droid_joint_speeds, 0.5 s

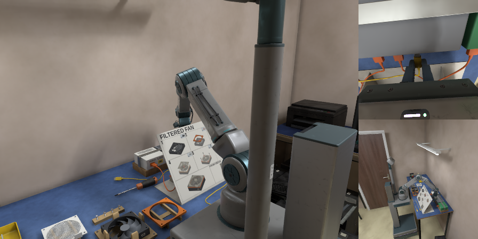R joints 7 47 -24 86 17 58 -35, 566 -228 70, -14 1 -99, -2 -100 -1, 15. Torso joints 558. Base. Camera -327 590 612, 73 -62 -28, -66 -75 -3

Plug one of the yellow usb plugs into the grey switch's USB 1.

[0.01, 0.03, 0.00, -0.03, 0.01, 0.00, 0.01, 1.00, 0.000, 0.000, 0.000, 0.000]
